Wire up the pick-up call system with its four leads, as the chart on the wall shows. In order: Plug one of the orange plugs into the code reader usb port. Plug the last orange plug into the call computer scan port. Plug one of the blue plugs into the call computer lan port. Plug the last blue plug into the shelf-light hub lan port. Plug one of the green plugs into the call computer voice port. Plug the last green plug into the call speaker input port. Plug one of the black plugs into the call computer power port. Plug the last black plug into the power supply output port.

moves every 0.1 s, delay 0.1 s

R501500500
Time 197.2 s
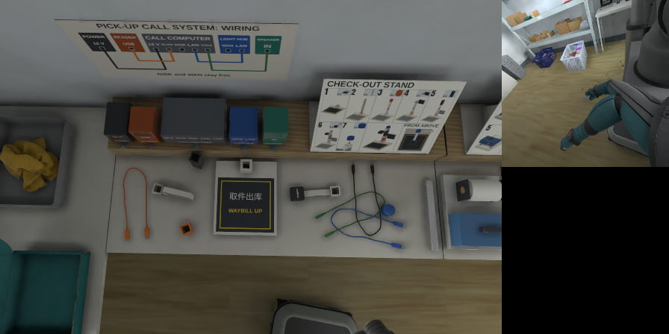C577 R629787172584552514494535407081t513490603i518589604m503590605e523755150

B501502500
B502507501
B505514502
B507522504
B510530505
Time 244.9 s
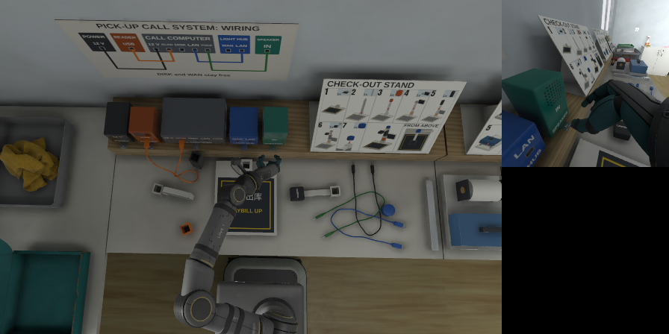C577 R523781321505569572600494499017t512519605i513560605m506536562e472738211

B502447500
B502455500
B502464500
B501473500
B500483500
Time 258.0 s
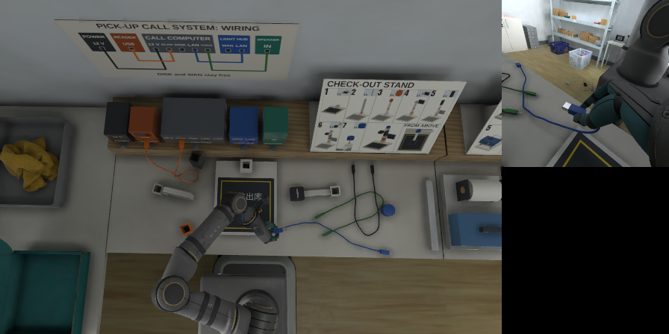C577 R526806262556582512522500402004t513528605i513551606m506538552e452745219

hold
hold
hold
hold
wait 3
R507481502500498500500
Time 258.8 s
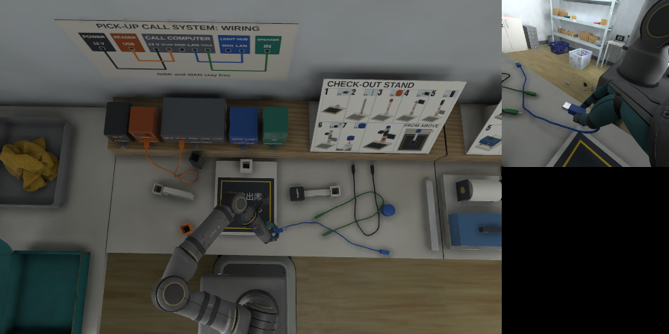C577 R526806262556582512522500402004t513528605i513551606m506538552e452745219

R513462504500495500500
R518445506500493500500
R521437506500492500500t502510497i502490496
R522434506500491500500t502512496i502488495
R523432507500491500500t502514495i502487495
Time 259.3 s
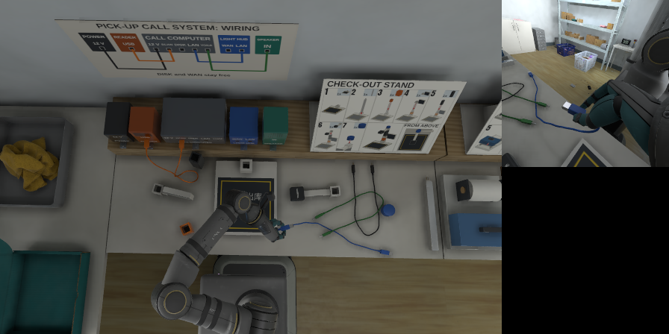C577 R531789264554582516529500404004t514528605i513551605m506538552e454739216

R523432507500491499500t501516494i502485494
R522432507500492499500t502517494i503484494
R519431507500491499500t502519493i504482493
R512432507500491499500
R494440508500488499500i500481492e508484486
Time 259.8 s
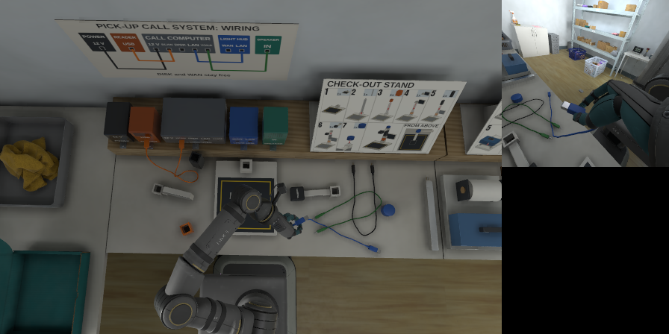C577 R538764266552582522539500408003t515529605i516551605m506538552e459730214

R473451509500486499500i495481491e501490476
R452470508500482500500t507518493i496481491
R440487506500480500500
R434501505500479500500
R432507505500479500500t507519493i501482492
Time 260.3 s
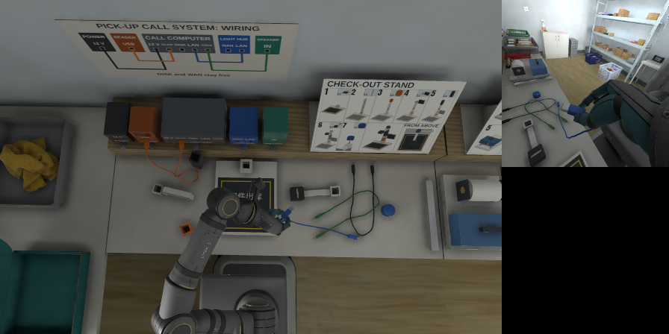C577 R524747270546582534560500420003t514529605i515550605m506538552e459727204

R432509505500478500500e492511462
R432510505500478500500e496509464
R433510504500478501500
R433511504499478501500t502519492i498481491
R433510505499478501500
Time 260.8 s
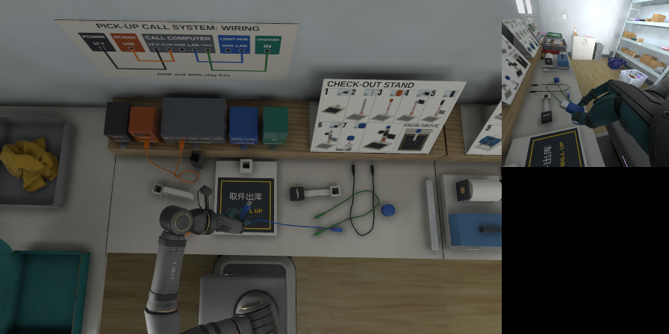C577 R496750272534582547581500442003t517528605i519550605m506538552e455731188

R433512507499478501500e494514485
R436515514500478501500t502519493i501483493e494512493
R441520522500479501500e494510502
R453526535499482501500
R467530546499486501500
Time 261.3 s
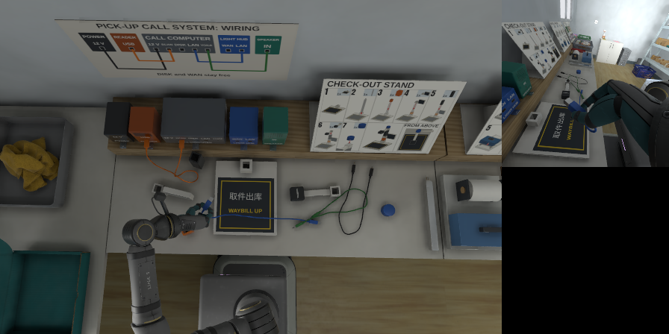C577 R469756277518582554595499469002t519529604i513550605m506538552e453736183

R482534555499489501500t498518493
R494536560499490501500
R502536561498491501500
R506537562498490501500
R507538561499490501500
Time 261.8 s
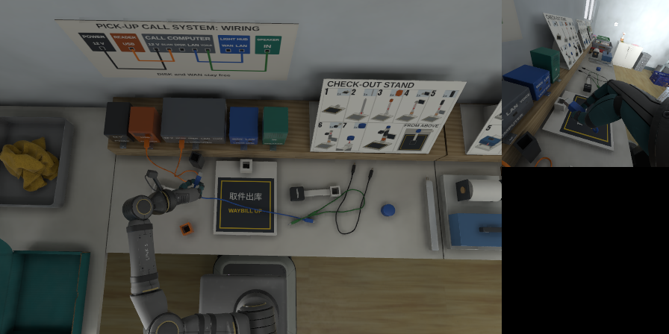C577 R462770299510583554599499483002t518529604i513550605m506538552e450740198

R508540559499490501500
R508544552499491501500t498517493
R508546544499492501500
R508540538499494501500
R506529532500496501500
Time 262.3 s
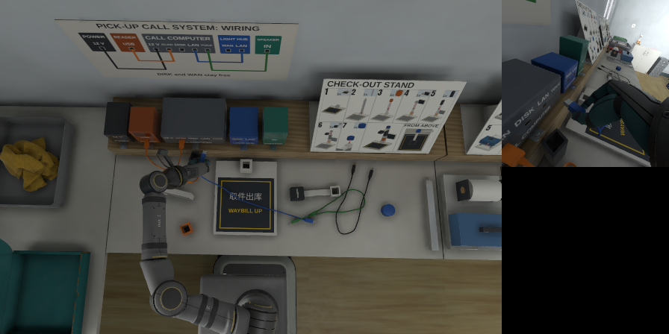C577 R464788320503585553600499496003t517529604i513550605m506538552e450746216

R505516523500498501500
Rt498518493i504482492
Rt496512496i502487495
Rt496507498i498491497
Rt502507498i494491496
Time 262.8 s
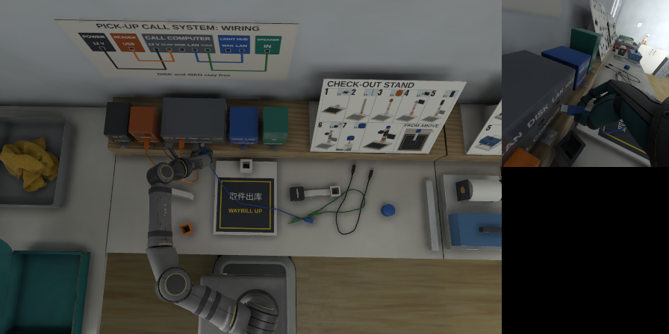C577 R465794327501585553600500498003t511529604i517550605m506538552e452750223

Rt505508498i499491497
Ri501492497
hold
R501498500
hold
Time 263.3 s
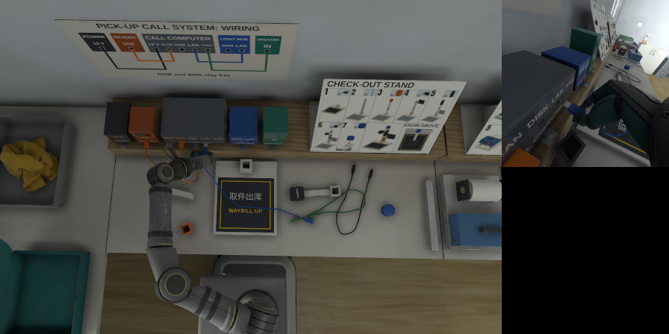C577 R465794327501585553600500498004t515527605i513550605m506538552e452750223

hold
hold
hold
hold
hold
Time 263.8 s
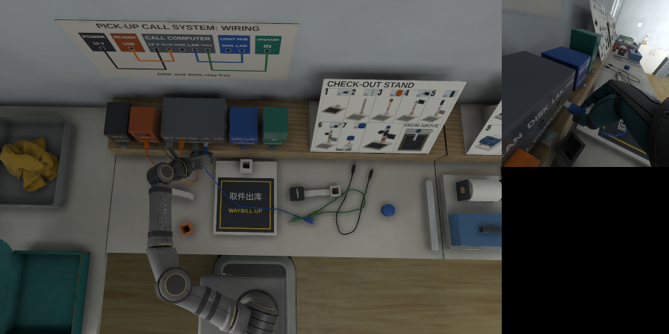C577 R465793327501585553600500498004t515527605i513550605m506538552e452750223

hold
R501500505497497499500
R502501509494494499500i501493498m500500501
R502502510
R502502509t501508498
R501501507499498500500i501493498
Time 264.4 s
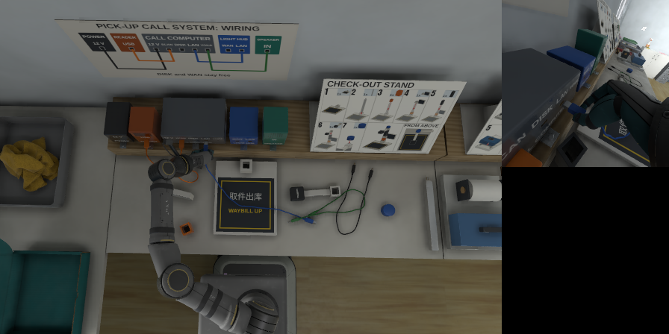C577 R465794329499588548600499503004t515528605i513551605m506537553e454750226

R501500506
R500499505t500508498
R500499505m500500501
R500500504i501492498
Rt501509497i501491497
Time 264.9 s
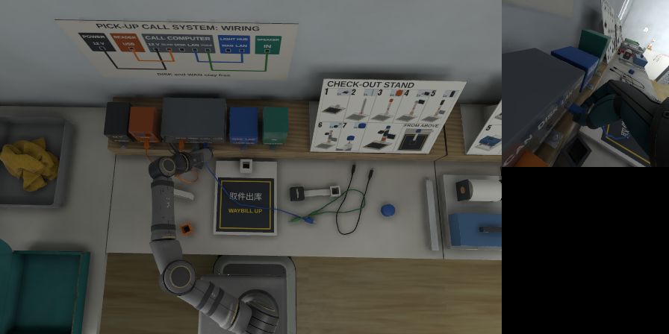C577 R465794331499588548600499504004t514528605i513551605m506537553e455750228

Rt503511496i502489496
Rt503512496i502487495m500500499
Rt502513496i502486495
Rt502515495i502485494
hold
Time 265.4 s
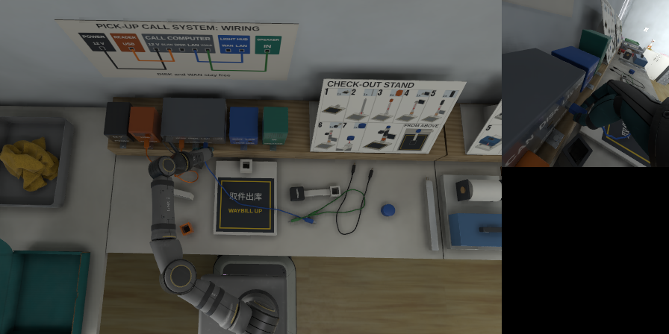C577 R465794331499588548600499504003t514528604i513551605m506537553e455751229

hold
hold
hold
R500500504500500501500t503519493i504482493
R500500507500499501500t504530485i506471484m500500501
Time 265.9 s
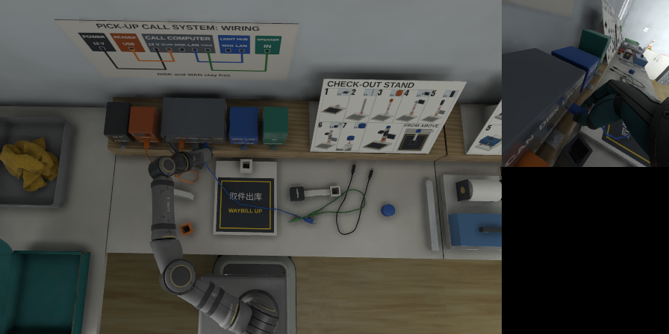C577 R465794331499588548600499504003t514529604i513551605m506537553e455751229

R498500510t506537478i507464476
R496501512t505537478i504463474
R496502513i508463475m500500499
R495502513
R495502513t505537476i508464476
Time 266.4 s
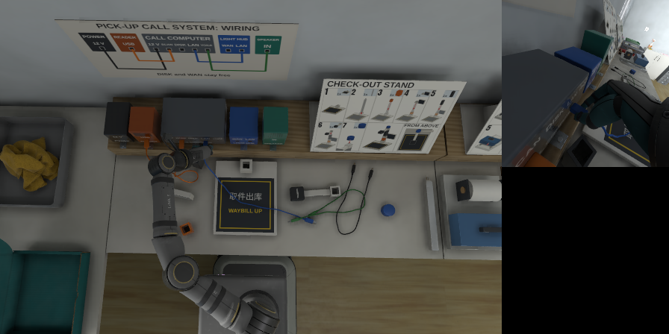C577 R464794334499588548600499504001t514531604i513551605m506537553e457752231

R495502512
R496502511
R498501510t508533479
R501501506
R503501503
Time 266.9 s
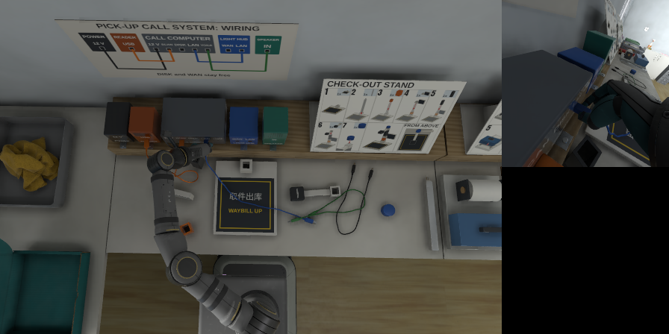C577 R463794335499588547600499504000t509535602i512556605m506537552e458753235

R504501501
R505500500
hold
hold
hold
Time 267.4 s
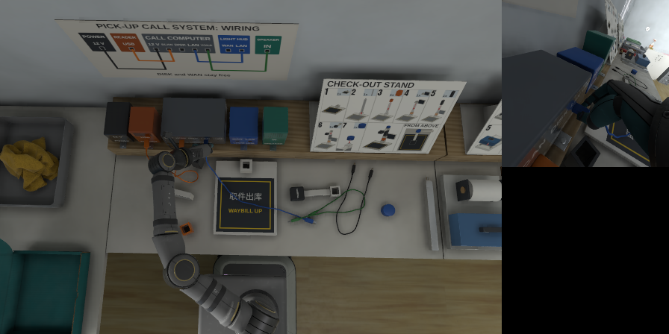C577 R464794335498588548600500505000t510533603i513554605m506537552e457752232

hold
R503500502
R503500500
R503500498
hold
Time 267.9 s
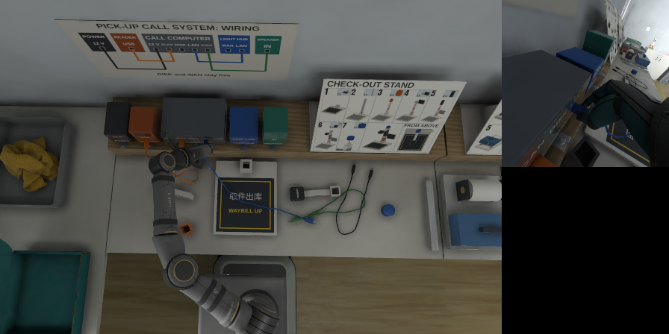C577 R464794334498588548600500505000t510533603i513554605m506537552e457751232

R502500498t507534478
hold
hold
hold
hold
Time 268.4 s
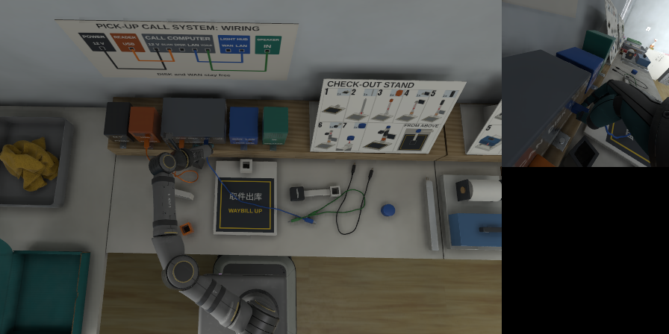C577 R464794334498588548600500505000t511533603i513554605m506537552e456751231

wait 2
R502500500t503521490i504476490
Rt500502499i500498499
R502499500t500499500i500501500
R502498498t501499500i501502500
R501491492t501499500i501502500
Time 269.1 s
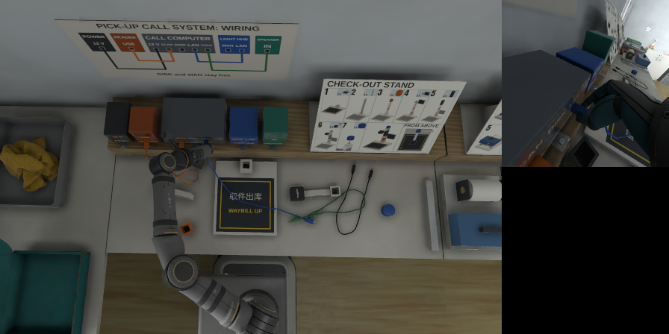C577 R464794334498588548600500505004t510531603i513556605m506537552e457751231

R502483484500501501500t500499500i500502500
R509481472502507501500t501491500i500505500m500499503
R519484462504514500500t501490501i500504500m500499505e486489467
R528490456505519499500i499501500m499500506e484495464
R532494454505522499500m499500505
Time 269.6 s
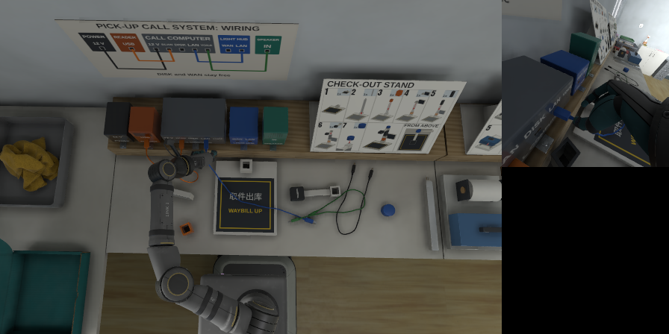C577 R468789325501587550600500497014t512522604i513560605m506536556e454747224

R536498454505523499500m500500505
R538503456505524498500t501499500i500499500m500500502
R540507458506524498500m500500502
R542510460505524497500
R543513462505523497500
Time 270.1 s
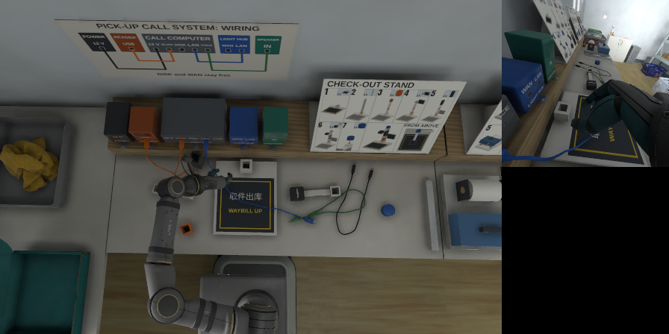C577 R483789307519582554594501466016t513519604i513559605m505536561e449747212

R543515464505524497500
R543517465505524496500
R544518466505524496500
R544518467504523496500
R545519469504523496500
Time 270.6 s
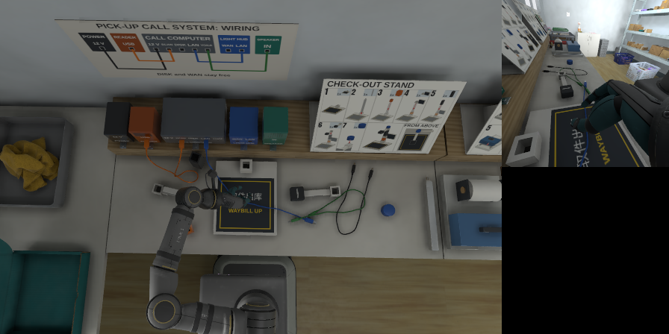C577 R500795292540577550578500438016t513519604i513559605m505536562e447751207

R544519469504523496500
R545520470503523495500
R545520469503523495500
R544520470503523495500
R544521471503523495500
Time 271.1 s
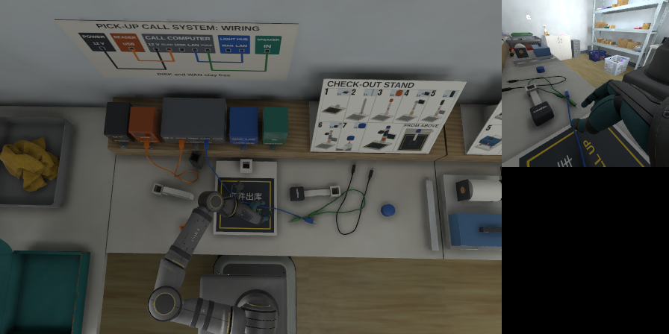C577 R519803280558572538555500416016t513519604i513559605m505536562e446758211

R542523473502522495500
R534526480501520495500
R525527488501516496500e508524525
R514521495501511497500
hold
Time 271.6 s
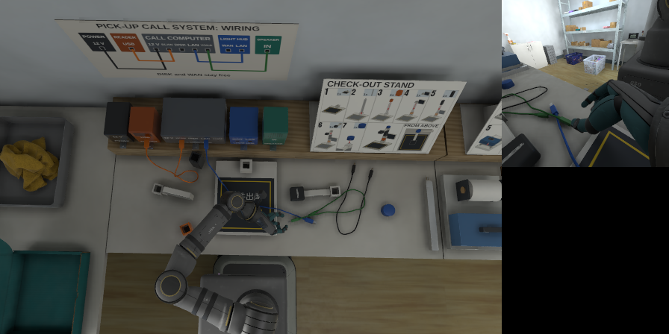C577 R533813270572566522529500404016t513519604i513559605m505536562e448766220

R503504499500502500500
hold
hold
hold
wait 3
R509509503t500502500i500498500
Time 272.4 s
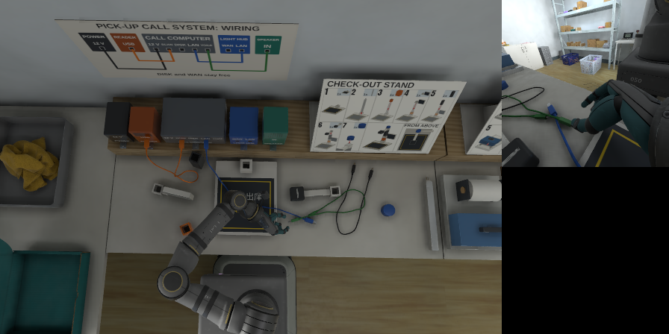C577 R534815270573566520526500403016t513519604i513559605m505536562e449768223

R517517506500499500500t501510498i502489498
R523523507t500502500i500498500
R522524506t500506499i500494499
R518521504t501517494i502483493m500500498
R513518503t500501500i500498500m500500501
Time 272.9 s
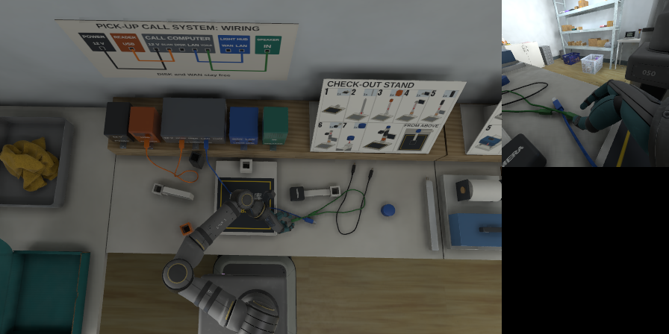C577 R541822272573566520527500404006t513526603i513552604m505536562e452772227

R507511502t499494502i499507502
R504506501i498512504
Rt499493502
Rt500497500
Rt500499500
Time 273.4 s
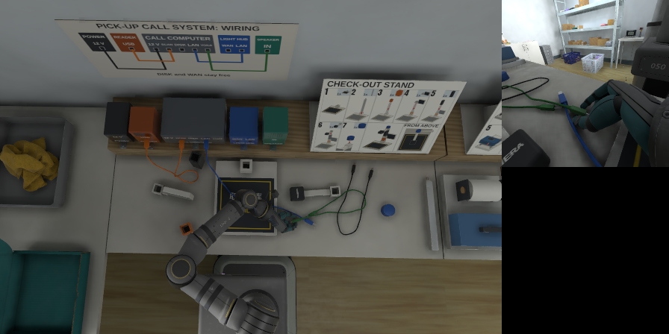C577 R543826272573566520527500404010t513523605i513555606m505536563e453774230

hold
Rt500505500i501494500
hold
Rt500505500i501493500
Rt500504500i501494500
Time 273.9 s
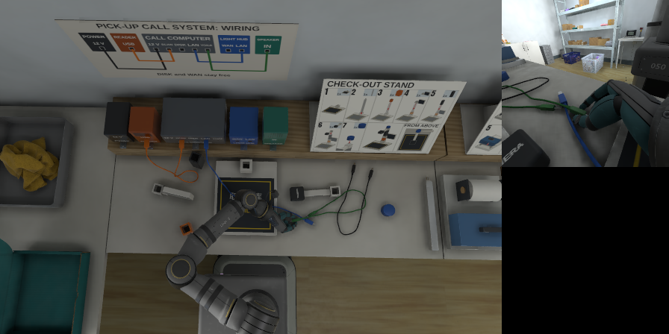C577 R543826272573566520527500404004t513527604i513550606m505536563e453774230

Rt500504500i501494500
Rt500502499i500496498
Rt501508497i501490496m500500498
Rt501515494i502485493m500500497
Rt502517494i503485493
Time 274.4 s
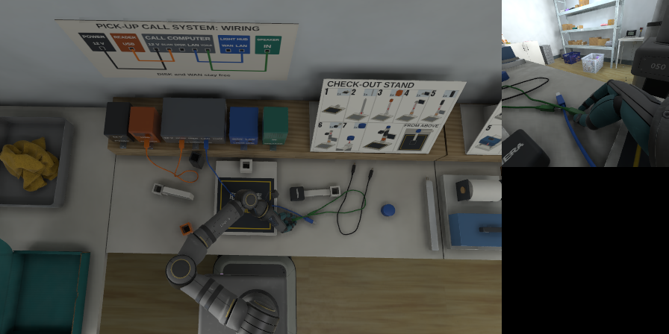C577 R543826272573566520527500404000t513528604i514546605m505536562e453774230

Ri503484493m500500497
Rm500500497
hold
Rm500500497
hold
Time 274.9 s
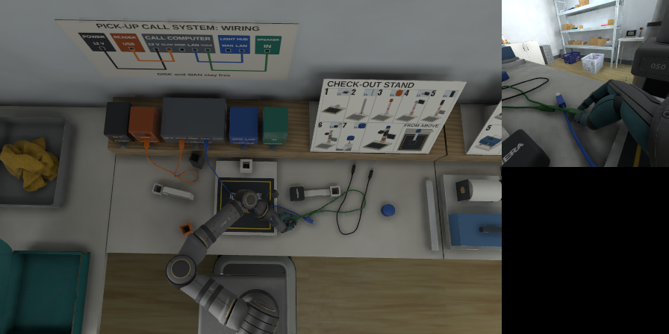C577 R543826272573566520527500404000t512529604i515546605m505536557e453774230

R500498500
R500489498t503516494m500500498
R502479495500499500500
R508474483500496500500
R516477471500492501500t504516494m500501499
R523486458500487501500
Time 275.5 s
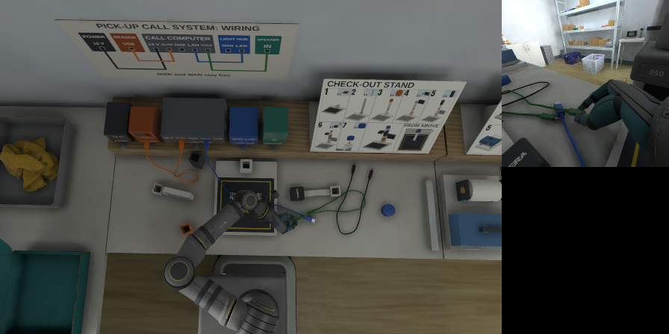C577 R544821271572566521528500404000t512529604i515546605m505536554e452771228

R527496453500484501500
R524508457500486500500
R520517466499489500500
R512522480
R507521490
